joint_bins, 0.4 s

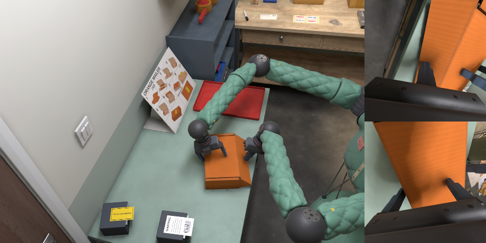R joints 105 23 -102 81 -62 96 -35, 822 -26 73, -31 -1 -95, -95 -2 31, 103. L joints 111 27 -104 122 -102 79 7, 665 -29 50, 42 0 -91, 91 1 42, 0. Torso joints 450. Base. Camera 817 922 1320, 10 -69 -72, -99 -4 -10

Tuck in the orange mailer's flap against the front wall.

128 128 128 128 128 128 128 237 123 127 125 118 124 124 121 0 128 128 128 128
